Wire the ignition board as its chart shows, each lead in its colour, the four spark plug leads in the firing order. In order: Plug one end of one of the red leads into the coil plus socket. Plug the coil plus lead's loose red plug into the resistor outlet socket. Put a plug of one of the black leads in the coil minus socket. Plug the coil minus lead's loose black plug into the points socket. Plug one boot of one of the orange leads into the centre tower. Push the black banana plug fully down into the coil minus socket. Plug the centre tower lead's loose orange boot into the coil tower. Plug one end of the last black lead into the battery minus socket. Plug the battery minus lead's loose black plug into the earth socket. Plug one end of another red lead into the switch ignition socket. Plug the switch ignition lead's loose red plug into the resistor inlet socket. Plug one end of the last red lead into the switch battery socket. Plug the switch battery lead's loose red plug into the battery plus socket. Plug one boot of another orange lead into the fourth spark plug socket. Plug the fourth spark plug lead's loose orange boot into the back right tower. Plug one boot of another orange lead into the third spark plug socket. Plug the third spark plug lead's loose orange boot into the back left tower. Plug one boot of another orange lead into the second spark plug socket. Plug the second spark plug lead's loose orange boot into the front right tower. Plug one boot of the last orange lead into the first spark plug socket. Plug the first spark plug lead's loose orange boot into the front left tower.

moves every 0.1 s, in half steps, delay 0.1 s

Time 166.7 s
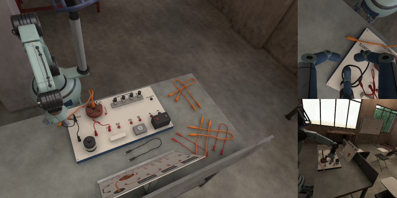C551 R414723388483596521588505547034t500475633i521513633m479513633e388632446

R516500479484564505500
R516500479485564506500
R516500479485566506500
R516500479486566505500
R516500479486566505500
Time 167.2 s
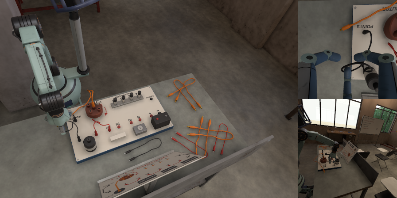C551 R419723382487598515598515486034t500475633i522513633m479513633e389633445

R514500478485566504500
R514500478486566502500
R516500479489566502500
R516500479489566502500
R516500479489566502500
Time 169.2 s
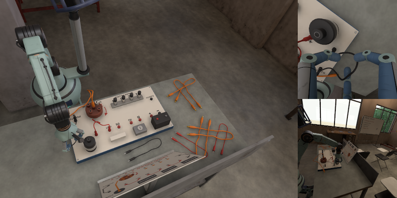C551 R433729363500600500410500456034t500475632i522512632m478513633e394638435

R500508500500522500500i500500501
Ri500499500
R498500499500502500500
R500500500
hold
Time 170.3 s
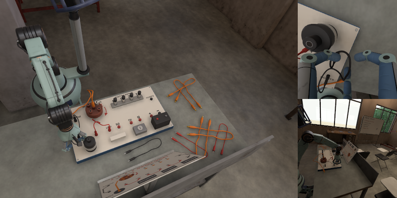C551 R434736366500600500404500474035t500475632i522513632m478513633e395638435

R510524533t500508496i487493492m513492492
R510518530t500514492i479488485m521488484
R510508527t500513493i483490488m517490487
R506504522t500507499i493496498m507496498
R504502515t500500504i498500504m501501505
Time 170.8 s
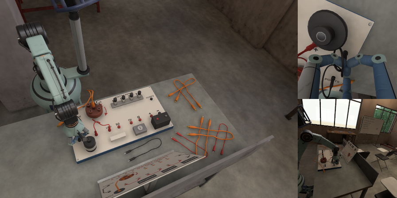C551 R437740374500600500404500473001t500490625i508503624m494502623e395637438

R503502510t500498504i500501504m499502505
Rt500499503m499501504
R499506504i499500502m498500503
Rt500500501i499501502m497500503
Rt500500501i499501502m497500503
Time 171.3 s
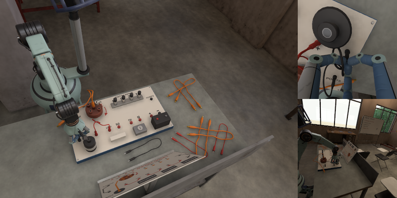C551 R437740375500600500404500473002t500489630i510504628m496504626e395636439

Ri500501502m496501504
R500504503t500499501i500502502m495501504
R499500502t500496501i503503502m492503505
R497498500t500492502i506505503m488505506
Rt500488501i511507502m483508506
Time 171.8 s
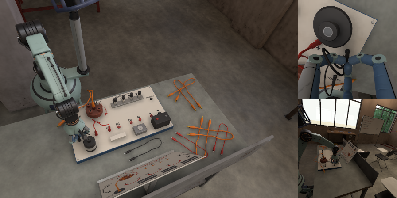C551 R437739376500600500404500473007t500486631i511506631m495505627e394636439

R497502500t500490501m483508506
R498500499t500493500
Rm497502500
Rt500499500
hold
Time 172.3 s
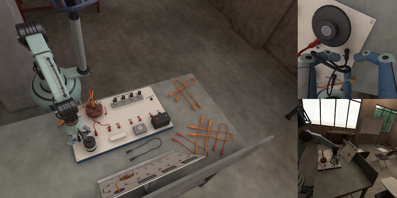C551 R436739376500600500404500473035t500474632i521512632m478513632e394636439

R500502500
R500504500t500501500m501499500
R500506500
R500506500
hold
hold
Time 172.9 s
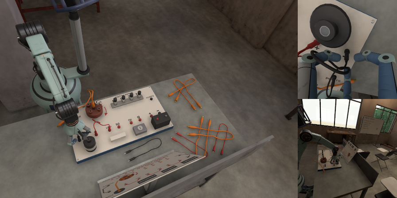C551 R436740376500600500404500473033t500475632i522512633m479512632e394636439

Ri499499500m501499500
Rt500503499i495497498m504497498
Rt500501500i499500500m500500501
Rm499501501
Rt500499501i502501501
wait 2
Rt500501500i499500500m501499500
Rt500504499i495497498m505497498
Rt500501500i499500500m501499500
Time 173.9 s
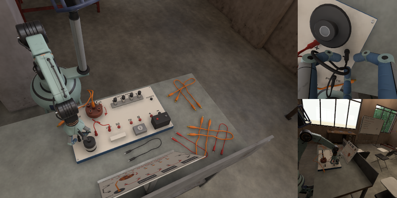C551 R436740376500600500404500473031t500477633i520512632m480512633e394636439

Rt500504498i495497497m505497497
Rt500504501i497498501m503498501
R500502500
Rt500499501i501500501m500500501
Rt500503498i495497497m505497497
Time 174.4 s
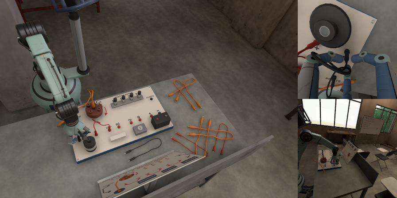C551 R436741376500600500404500473020t500482633i515509632m485509633e394636439

Rt500501499i499499499m502499499
Rt500504498i495497497m506497497
Rt500500501i502501502m498501502
hold
hold
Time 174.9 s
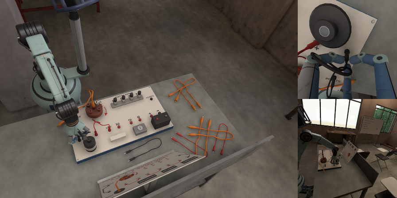C551 R436741376500600500404500473014t500484632i513507631m488507631e395636439

Ri501501501
Rt500501500i499500500m501500500
Ri498499499m503499499
Rt500505497i494496496m507496495
Rt500502499i497498498m503498498
Rt500505497i494497496m506496496
Rt500507496i491495494m508495494
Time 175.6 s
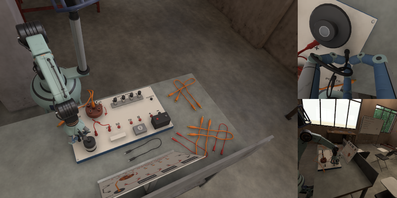C551 R436741376500600500404500473009t500487631i511506630m490506630e395636439

Rt500506497i493496496m507496496
Rt500506498i493496497m507496496
Ri493496496
R501504498t500507497i492495495m508495495
R500510500
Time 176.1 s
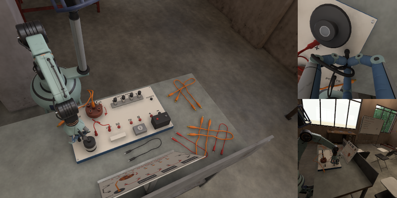C551 R437740376500600500404500473002t500490630i507505629m493504629e394636439

R500516500m509495494
R500522500
R500526500
R499526502
R499528502
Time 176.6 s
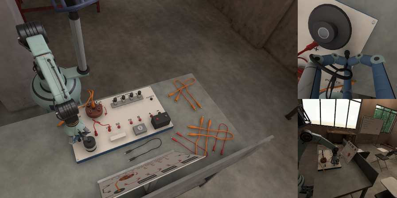C551 R437742375500600499404500473003t500490630i508505629m493505630e395636438

R500528500
R500526500
hold
R498526499
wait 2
R500524500t500510496i487492492m513492492
R500520500i486492491m514491491
R498516499t500509496i488493492m512492492
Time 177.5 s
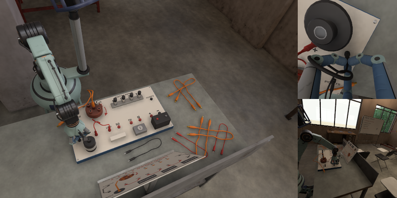C551 R437743376500600499404500473004t500490629i509505629m492505629e395637438

R498510499t500503500i495497498m505496498
R498504499t500492502i506503502m493503502
R500498500t500493503i506504503m493503503
R500494500t500484503i515509503m484508503
R498490499t500491502i508505502m491505502
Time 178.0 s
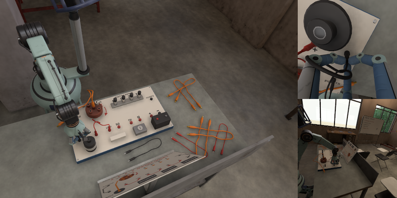C551 R437743376500600500404500473012t500485631i512507631m489507631e395637438

R497490498t500487501i509505501m490506501
R498490499t500493500i503501500m498502500
R497488500t500488500i507504500m494504500
R496486499i504503500m496502500
R496486499t500489503i507504503m493504503
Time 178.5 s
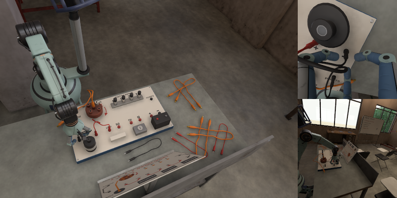C551 R436740375500600500404500473040t500469633i523513633m477513633e394636439

R496486499i503502501m497502501
R496484499t500492507i506503506m494504506
R496484499t500493506i503502503m497502503
R496482499t500493505i506503507m494503507
R496480499t500500501i502501503m497501503
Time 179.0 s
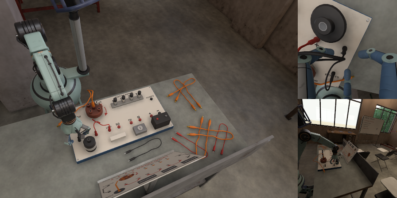C551 R434736375500600500404500473061t500457640i531518638m469518638e393635440

R496480499t500501502i505503507m495503507
R497478498t500504500i502501504m498501504
R492474497t500500504i504502504m496502504
R488468496i501500501m499500501
R485460496t500497504i502501502m498501502
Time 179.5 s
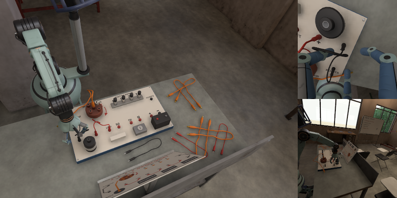C551 R433730374500600500404500473070t500457643i537521645m463522645e391634443

R482454497m499501501
R481452496i501501501
R482456494
R486466495
R491478498
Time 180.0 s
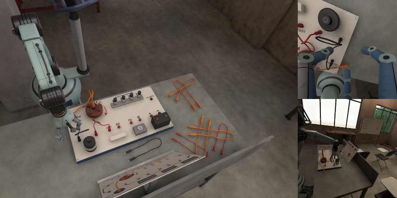C551 R428718373500600500404500473075t500454647i539523647m461523647e388632446

R496488499
R498496499
hold
hold
R499500502t500501500i499499500m501499500
R492494507500494497500t500505496i495497495m504497496
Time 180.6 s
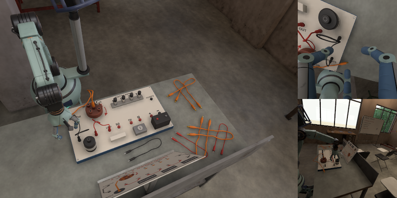C551 R427715373500600500404500473075t500454647i539523647m461523647e388632447

R485488516498484496500t500507494i490494488m509495489
R472486531498474493500t500510491i490494487m511494487
R459488544498464489500t500511490i491495491m510495491
R448500553501452486500t500510492i492496496m509495496
R442518557504444485500i497499499m502498499
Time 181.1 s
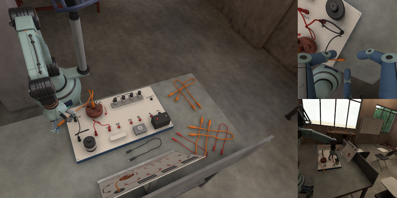C551 R421712379506600499411505455048t500466637i527515634m473516634e383629457

R449544552506442485500t500503498i496498499m504498499
R456566545509442484500t500503499m502499499
R461586536513444482500t500495503i496497498m505497498
R467594530514446481500t500502500i499499500m501499500
R472588524512454481500
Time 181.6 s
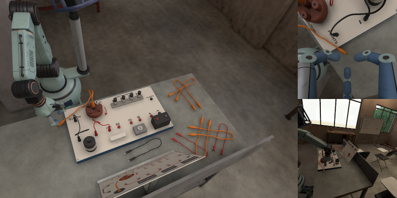C551 R408726393520597513448522418035t500473633i521512632m479512632e382628462

R478572519510464483500
R485552514507474488500
R490534510503484492500t500501500
R496516505501492496500
R499504502
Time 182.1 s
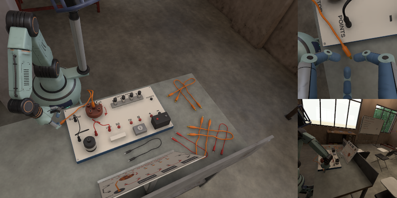C551 R403743398528592528479534409033t500475633i521512632m479512633e383631448

hold
hold
R506512509500502500500
R511528516499502502500
R514540521499504502500
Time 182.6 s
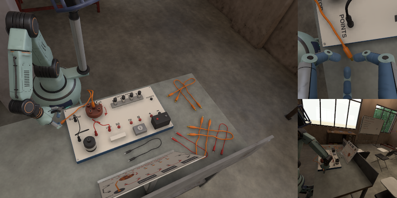C551 R404746400528592528480535408033t500475633i521512632m479512633e383631447

R516544525499504502500
R511532518
R506518509
hold
R500502500
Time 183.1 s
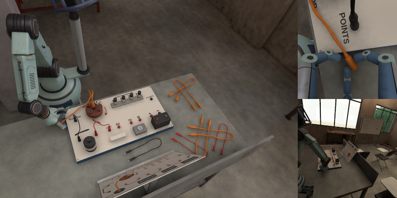C551 R407754404528592527478534409033t500475633i521512632m479512633e384632445

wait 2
R500502500m501500500
Rt500502499i497498499m503498499
R500502500t500505500i496498500m504498500
Ri496498500m504498500
Rt500504500i497498500
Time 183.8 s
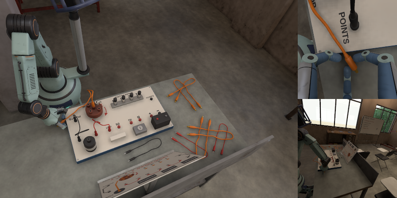C551 R407755404528592527478534409028t500478632i519511632m481511632e384632445

Rt500500499i498499499m502499499
Rt500503498i494497497m506496497
Rt500505496i491495494m509495494
Rt500505498i493496496
Rt500505498i493496496m506498497
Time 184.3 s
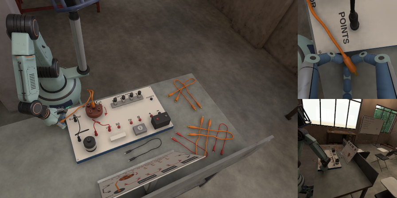C551 R407755404528592527478534409017t500482631i515509631m487507631e384632445

Rt500504499
Ri492495496
hold
Rt500504498i492494495m505499498
hold
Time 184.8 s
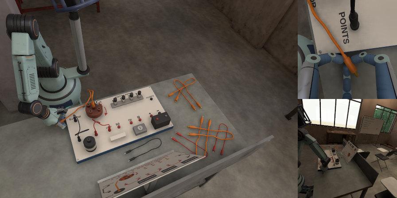C551 R407755404528592527478534409016t500483631i514509631m488506630e384632445

hold
Rm506499497
hold
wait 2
R500498500
R500496500
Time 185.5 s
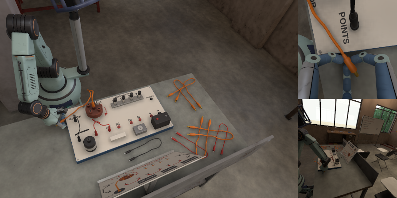C551 R407755404528592527478534409015t500483631i514508631m488506630e384632445

R500490500
R500484500i492493494m506500497
R500478500
R500476500
R501476498
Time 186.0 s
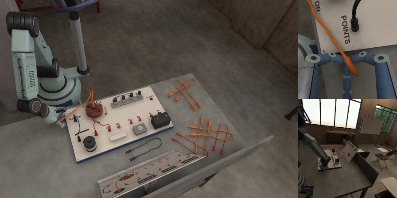C551 R407751404528592527478534409015t500483631i515508631m488506630e384631447

R500478500
R500484500t500505497m505501498
R500490500
R500494500
hold
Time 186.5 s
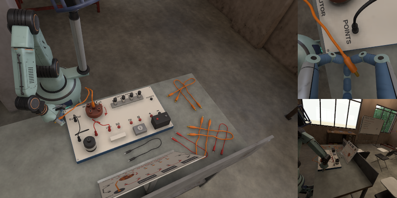C551 R407746404528592527478534409015t500484631i515508631m488506630e383630451

hold
hold
R506488495501504496500t500505497i490492493m506500497
R513472490502510491500t500506497i490492492m507499497
R522450484501516486500
R533428480503520480500
